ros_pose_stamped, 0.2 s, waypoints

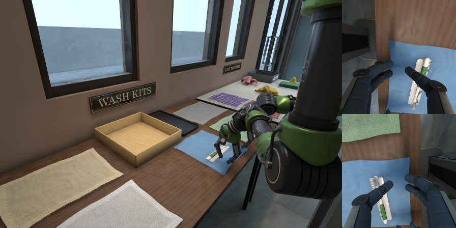R 287 -168 51, 0 0 -100, -100 6 0, 24, tips 0 -21 146, 12 20 147, -12 20 147. L 290 -12 49, 0 0 -100, 100 -3 0, 25, tips 0 21 145, 12 -20 147, -12 -20 146. Base. Camera 52 669 546, 58 -71 -41, -76 -64 4
right_pose: {position: {x: 0.2875, y: -0.1677, z: 0.0513}, orientation: {x: -0.687, y: 0.726, z: -0.001, w: 0.002}}
right_gripper: {position: 0.0243}
right_thumb: {thumb_x: 0.0000, thumb_y: -0.0211, thumb_z: 0.1457}
right_index: {index_x: 0.0115, index_y: 0.0203, index_z: 0.1466}
right_middle: {middle_x: -0.0115, middle_y: 0.0203, middle_z: 0.1466}
left_pose: {position: {x: 0.2901, y: -0.0122, z: 0.0492}, orientation: {x: -0.717, y: -0.697, z: -0.002, w: 0.000}}
left_gripper: {position: 0.0246}
left_thumb: {thumb_x: 0.0000, thumb_y: 0.0213, thumb_z: 0.1454}
left_index: {index_x: 0.0115, index_y: -0.0204, index_z: 0.1465}
left_middle: {middle_x: -0.0115, middle_y: -0.0203, middle_z: 0.1465}
base: {forward: 0.0000, left: 0.0000, turn_left: 0.000}

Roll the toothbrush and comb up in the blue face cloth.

right_pose: {position: {x: 0.2845, y: -0.1631, z: 0.0475}, orientation: {x: -0.695, y: 0.719, z: -0.001, w: 0.001}}
right_gripper: {position: 0.0247}
right_thumb: {thumb_x: 0.0000, thumb_y: -0.0214, thumb_z: 0.1458}
right_index: {index_x: 0.0115, index_y: 0.0206, index_z: 0.1467}
right_middle: {middle_x: -0.0115, middle_y: 0.0206, middle_z: 0.1467}
left_pose: {position: {x: 0.2889, y: -0.0120, z: 0.0479}, orientation: {x: -0.717, y: -0.697, z: -0.001, w: 0.000}}
left_thumb: {thumb_x: 0.0000, thumb_y: 0.0212, thumb_z: 0.1456}
left_index: {index_x: 0.0115, index_y: -0.0207, index_z: 0.1462}
left_middle: {middle_x: -0.0115, middle_y: -0.0206, middle_z: 0.1462}
